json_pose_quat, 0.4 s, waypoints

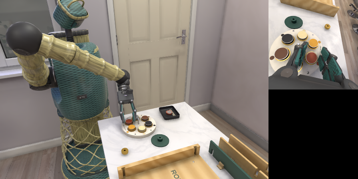R 504 207 51, 66 -10 -75, -15 -99 0, 46. Camera 1235 9 574, -86 28 -43, 33 94 -6
{"arm": {"position": [0.504, 0.207, 0.051], "rotation": [0.026, 0.932, -0.072, 0.354], "gripper": 0.046}}

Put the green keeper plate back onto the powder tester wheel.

{"arm": {"position": [0.505, 0.208, 0.077], "rotation": [0.029, 0.932, -0.071, 0.355]}}
